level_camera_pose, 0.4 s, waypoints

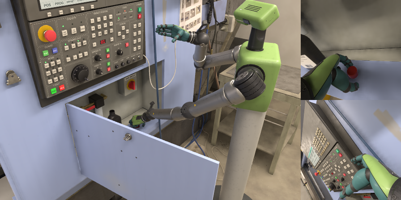R 77 360 1263, -74 3 -67, -62 -42 66, 96, tips 15 -12 123, 21 106 124, 4 106 125, -13 107 122, -28 104 102. L -102 1049 1407, -1 92 38, 98 9 -20, 56, tips 15 -10 125, 23 -82 126, 6 -80 125, -10 -40 66, -21 -39 60. Camera 1069, -1 51 86, 100 1 0
R519590566426503433438458566096t500500500i500500500m500500500r500500500l500500500 L474762602499592538598509480056t500500500i500500500m500500500r500500500l500500500

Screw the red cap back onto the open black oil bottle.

L474763601499592538598509480020t500485500i500516500m500513500
